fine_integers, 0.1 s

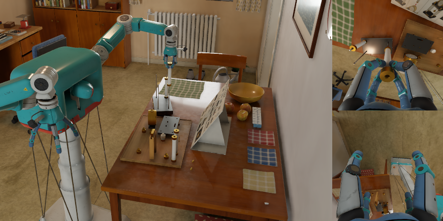R 360 -482 1209, -1 0 -100, -76 65 1, 126, tips 0 -73 123, 72 0 123, 0 72 123, -72 0 123. L 339 593 1081, -2 1 -100, 96 -29 -2, 15, tips 0 14 123, 14 0 123, 0 -15 122, -14 0 122. Base. Camera 1064 -1227 1847, -33 81 -48, 92 39 2
35959,-48241,120902,13172,-28459,-75,12610,0,-7257,12321,7238,0,12328,0,7238,12328,-7238,0,12328,33880,59327,108107,-25070,-18652,190,1494,0,1362,12255,1411,0,12286,0,-1472,12221,-1413,0,12241,0,0,0

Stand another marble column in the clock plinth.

35959,-48253,120894,13172,-28455,-80,12610,0,-7253,12323,7235,0,12329,0,7235,12329,-7235,0,12329,33946,59358,107946,-25069,-18652,175,9,0,184,11655,-424,0,11245,0,154,11331,315,0,11268,2,1,-1
